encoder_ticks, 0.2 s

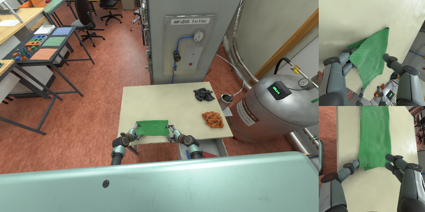R joints -21 -5 87 44 -40 -42, 387 -88 818, 53 49 -69, 79 0 61, 61, tips 0 -39 144, 12 39 146, -12 39 146. L joints -18 -5 89 26 -37 146, 420 131 820, 57 -32 -76, 76 -14 63, 51, tips 0 34 145, 12 -34 146, -12 -33 147. Torso joints 893. Base. Head -4 58. Camera 120 -5 1641, 53 -4 -85, -7 -100 0
1812,1987,3039,2553,1596,1572,61,0,-39,144,12,39,146,-12,39,146,1840,1988,3059,2342,1621,3709,51,0,34,145,12,-34,146,-12,-33,147,893,0,0,2048,2002,2708

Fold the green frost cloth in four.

1810,1986,3050,2514,1570,1617,74,0,-52,145,12,39,146,-12,40,146,1843,1990,3074,2320,1579,3743,51,0,34,146,12,-34,146,-12,-33,147,893,0,0,2048,2002,2708
